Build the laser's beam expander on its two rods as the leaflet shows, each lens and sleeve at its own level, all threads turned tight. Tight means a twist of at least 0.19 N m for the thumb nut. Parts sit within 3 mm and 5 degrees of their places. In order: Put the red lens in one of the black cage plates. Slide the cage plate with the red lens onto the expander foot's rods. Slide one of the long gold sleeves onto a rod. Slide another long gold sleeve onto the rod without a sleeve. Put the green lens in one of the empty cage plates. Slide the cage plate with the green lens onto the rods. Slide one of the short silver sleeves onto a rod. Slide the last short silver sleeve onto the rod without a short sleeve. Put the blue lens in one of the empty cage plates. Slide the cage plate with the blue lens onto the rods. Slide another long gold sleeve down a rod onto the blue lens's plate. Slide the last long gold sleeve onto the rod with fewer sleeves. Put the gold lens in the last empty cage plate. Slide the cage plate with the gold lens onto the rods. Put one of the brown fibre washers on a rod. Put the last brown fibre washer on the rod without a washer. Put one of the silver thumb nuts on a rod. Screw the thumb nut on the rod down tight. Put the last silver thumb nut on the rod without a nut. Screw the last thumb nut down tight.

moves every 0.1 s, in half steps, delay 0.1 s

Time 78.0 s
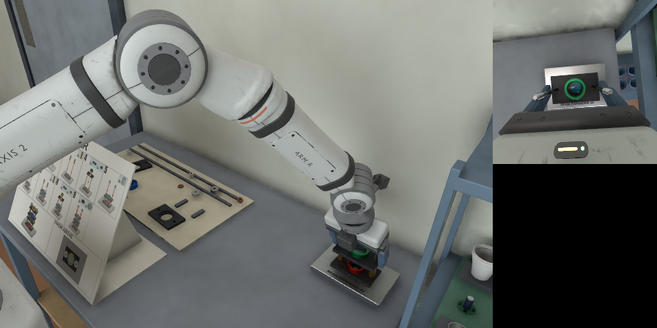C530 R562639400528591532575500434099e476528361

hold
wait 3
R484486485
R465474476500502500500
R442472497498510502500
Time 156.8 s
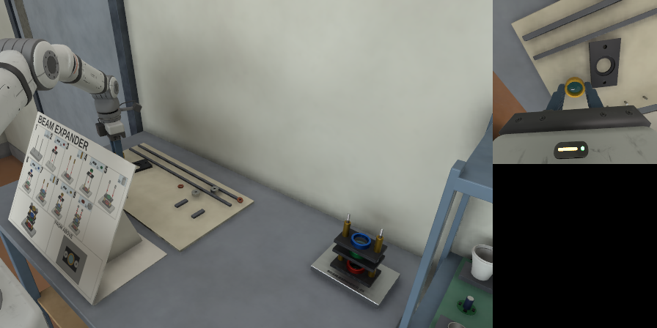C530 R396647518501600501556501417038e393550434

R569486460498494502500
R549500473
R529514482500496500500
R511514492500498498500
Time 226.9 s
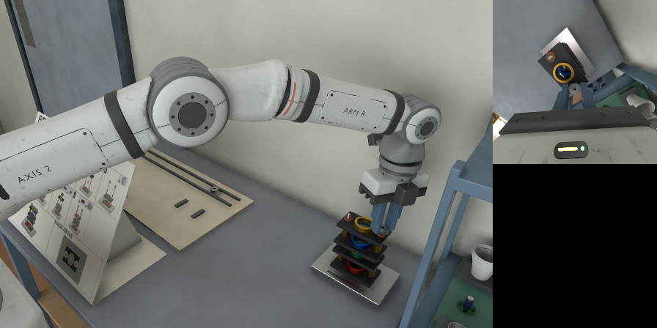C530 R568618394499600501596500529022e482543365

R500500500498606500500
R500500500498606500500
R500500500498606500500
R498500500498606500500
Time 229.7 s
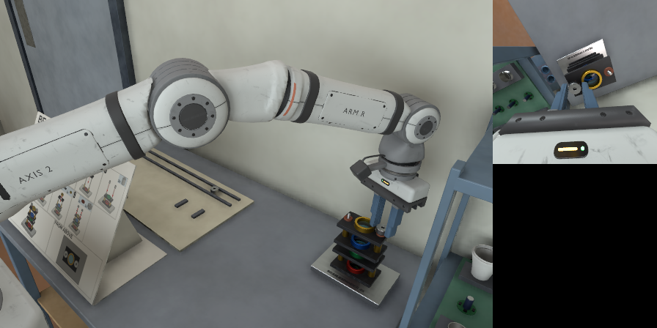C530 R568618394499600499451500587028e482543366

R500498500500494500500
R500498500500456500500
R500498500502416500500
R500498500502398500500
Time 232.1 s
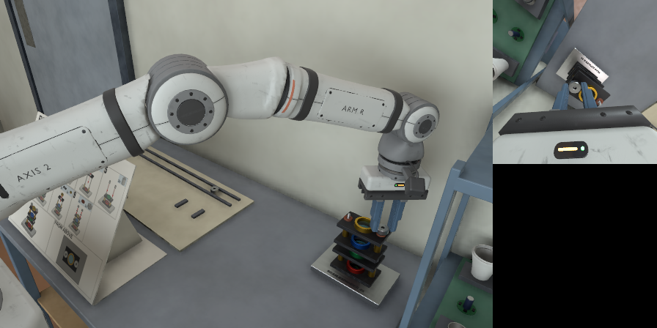C530 R568618394500600500400500497024e482542366

hold
R500500500500502500510
hold
hold
hold
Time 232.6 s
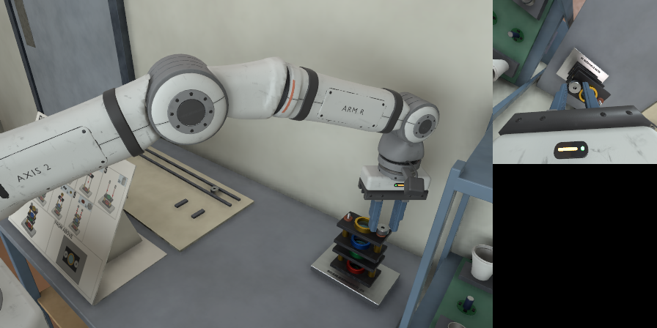C530 R568618394500600500400500499030e482542366

hold
hold
R499486522500498500500
R493474545500496500500
R478480561500484500500
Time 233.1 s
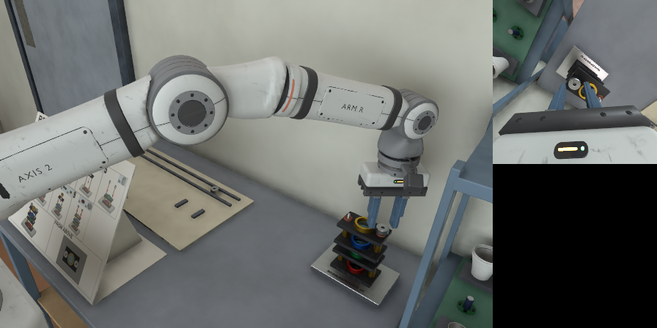C530 R568617396500600500400500499034e481543366

R462494563500470500500
R451504555500464500500
R448512546500462500500
R449518542500460500500
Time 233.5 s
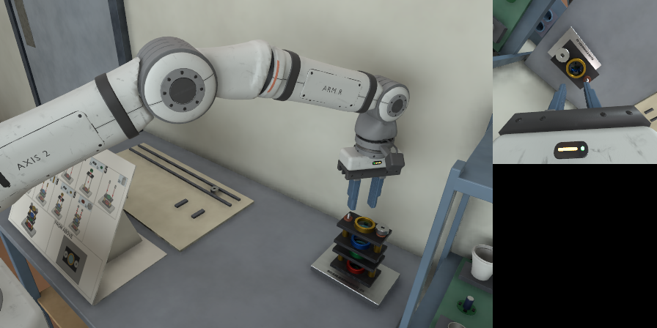C530 R561615408501600500402500481034e477538373

R449518540500460500500
R449516540500462500500
R449516542502462502503
R449518542502460502500
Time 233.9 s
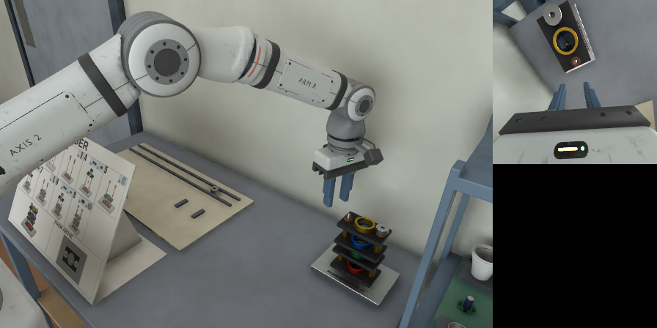C530 R549619418501600500413501450034e472531377

R449518542500460500500
R447516540500462500500
R447518540500462500500
R449518542500460500500
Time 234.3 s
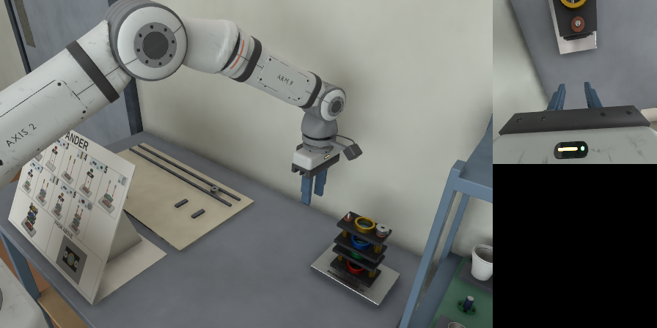C530 R538623427501600500431500427037e467527382

R449518542500460502500
R449518542502462502500
R449518540502462500500
R449516540500462500500
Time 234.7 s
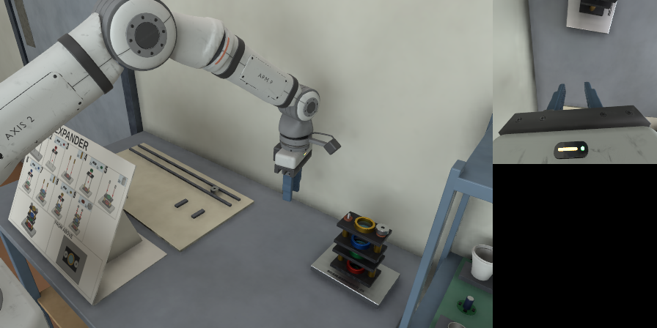C530 R527627437500600500455500411037e462525387

R449516542500460500500
R449518542500460500500
R449518540500462500500
R449516542500462502500
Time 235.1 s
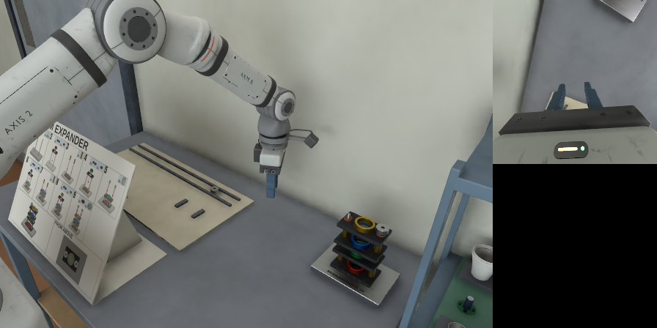C530 R517631444501600500480500402037e457524393

R449518542500462502500
R449518542502462500500
R449518540502460500500
R449516540500460500500
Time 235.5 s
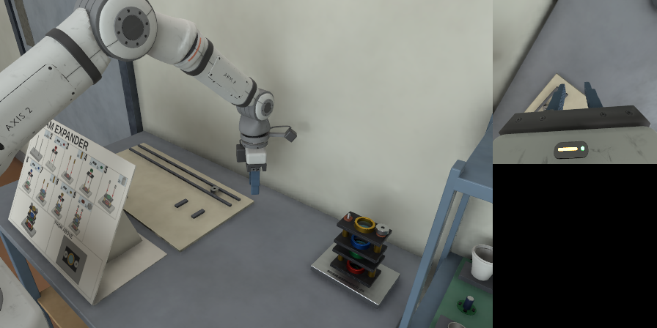C530 R505635455500600500512500401037e452525398

R449518540500462500500
R449518542500462500500
R449518542500462502500
R449518542500460502500
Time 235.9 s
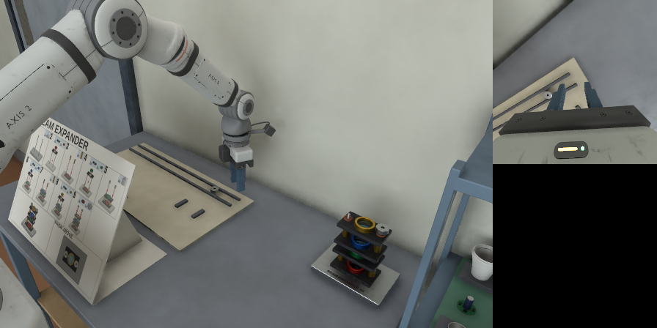C530 R494639464501600500540500408037e447526404

R449518540500460500500
R449518540502462500500
R451520539502464500500
R460526532500470500500
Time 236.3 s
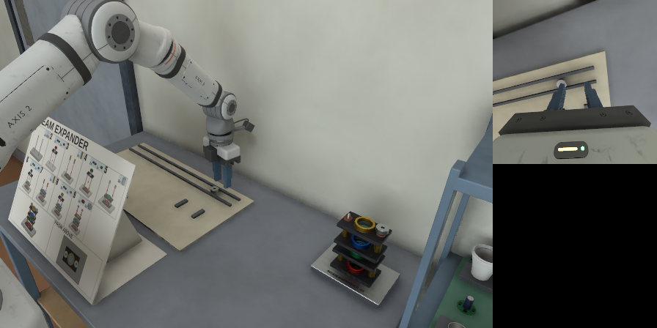C530 R483643473500600500565500424037e442529410

R470528524500478500500
R484520512500488500500
hold
hold
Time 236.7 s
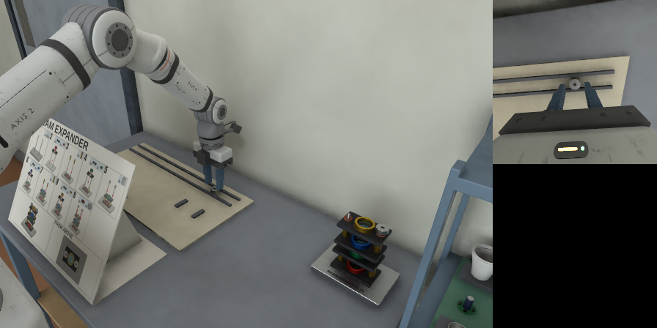C530 R477648477500600500575500433037e439533414

hold
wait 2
R500508500
R502516500502500500500
R502520500
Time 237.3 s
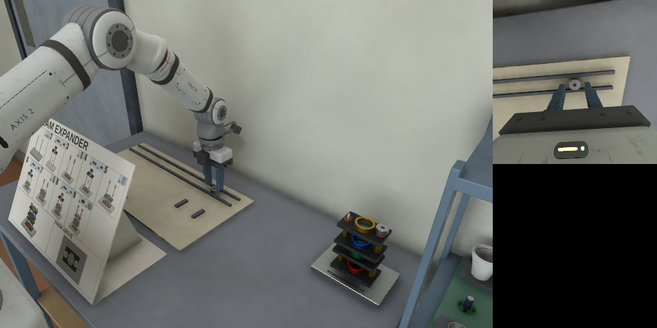C530 R477649477500600500575500433037e439533414

R500516500
R498510500
hold
hold
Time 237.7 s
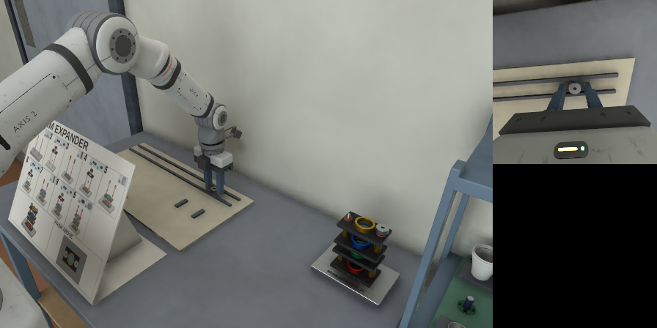C530 R478652477500600501575500433037e440535415

R500498500500500500463
hold
hold
hold
hold
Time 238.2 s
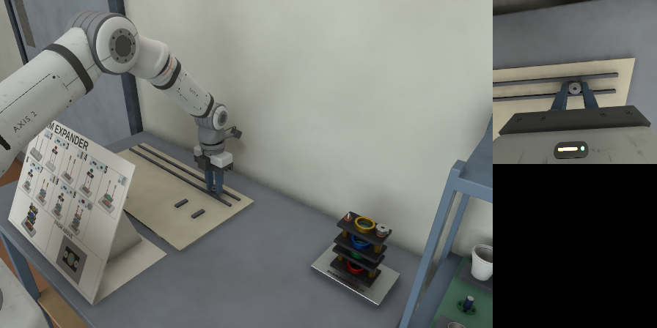C530 R478652477500600501575500433027e440535415

hold
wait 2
R508478491500496500500
R521460481500490500500
R543452460500478500500
